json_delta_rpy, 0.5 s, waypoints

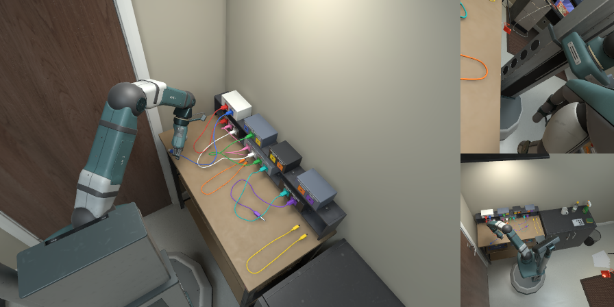R 317 -346 118, 10 12 -99, -76 66 0, 20, tips 15 22 124, 15 71 125, 6 43 74. Base. Camera -409 -144 977, 55 -35 -76, -51 -86 3

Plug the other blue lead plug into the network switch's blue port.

{"arm": {"position": {"x": -1.0, "y": 0.2, "z": 0.2}, "rotation": {"roll": -0.1, "pitch": 0.0, "yaw": 0.1}, "thumb": {"thumb_x": 0.0, "thumb_y": -0.3, "thumb_z": 0.1}, "index": {"index_x": -0.1, "index_y": 0.1, "index_z": 0.0}, "middle": {"middle_x": 0.0, "middle_y": -0.2, "middle_z": 0.4}}, "base": {"forward": 103.5, "left": 0.0, "turn_left": 0.1}}
